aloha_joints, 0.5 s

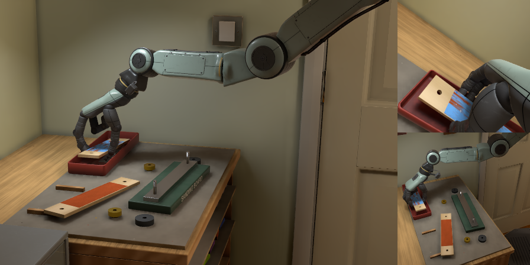R joints -2 42 46 16 -55 -20, 826 90 902, -2 7 -100, 95 31 0, 50, tips 19 21 149, 31 90 150, 8 91 150, -13 52 67. Torso joints 738. Camera -190 1415 1407, 46 -85 -27, -88 -48 2
[-0.028, 0.734, 0.811, 0.277, -0.952, -0.354, 0.44, 0.019, 0.021, 0.149, 0.031, 0.090, 0.150, 0.008, 0.091, 0.150, -0.013, 0.052, 0.067, 0.738]

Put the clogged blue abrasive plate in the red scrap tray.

[-0.026, 0.734, 0.802, 0.289, -0.940, -0.361, 0.51, 0.019, 0.017, 0.149, 0.031, 0.095, 0.150, 0.008, 0.095, 0.150, -0.013, 0.052, 0.068, 0.738]
